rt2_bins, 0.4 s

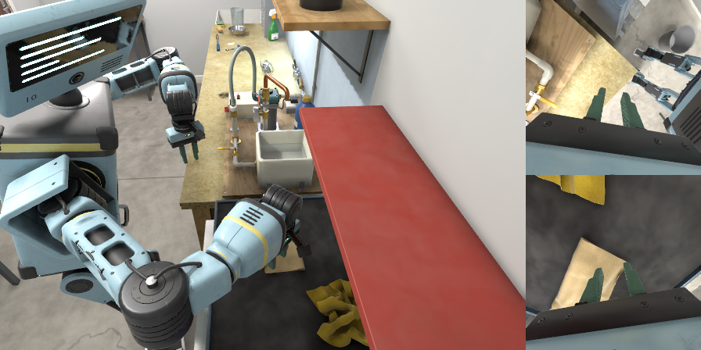R 440 -423 54, -1 0 -100, -89 -45 1, 36. L 327 25 100, -1 -1 -100, -99 -12 1, 28. Base. Camera 223 -810 746, 30 68 -67, 91 -41 0

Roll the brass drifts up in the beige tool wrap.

0 128 131 125 127 128 78 171 128 128 128 128 128 128 190 128 128 128
